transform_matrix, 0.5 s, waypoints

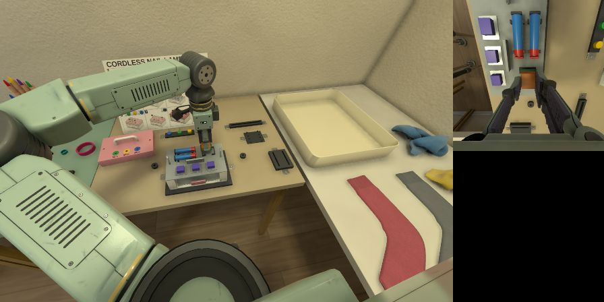R 650 -89 118, 0 0 -100, 99 -15 0, 25. Base. Camera 230 -25 547, 63 -21 -75, -31 -95 0
matrix: 0.152 0.988 -0.001 0.650 0.988 -0.152 0.004 -0.089 0.004 -0.001 -1.000 0.118; gripper: 0.025
base: 0.000 0.000 0.000

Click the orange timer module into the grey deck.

matrix: 0.143 0.990 -0.002 0.647 0.990 -0.143 -0.004 -0.094 -0.005 -0.001 -1.000 0.108; gripper: 0.001
